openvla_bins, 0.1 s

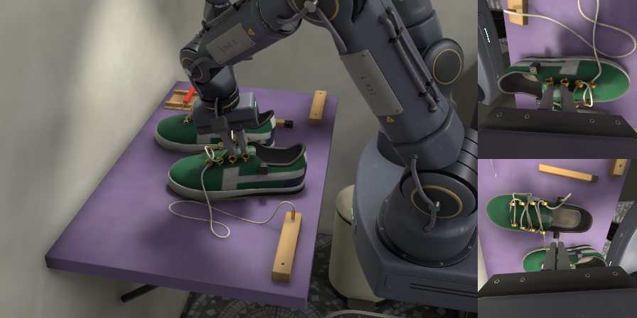R -20 -140 1127, 11 82 56, 99 -8 -8, 2. L -1 -15 1052, 23 69 68, -97 13 20, 13. Base. Camera 645, 0 -84 -54

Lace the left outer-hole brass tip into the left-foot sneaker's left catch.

127 121 128 130 126 130 1 128 128 128 128 128 128 30 128 128 128
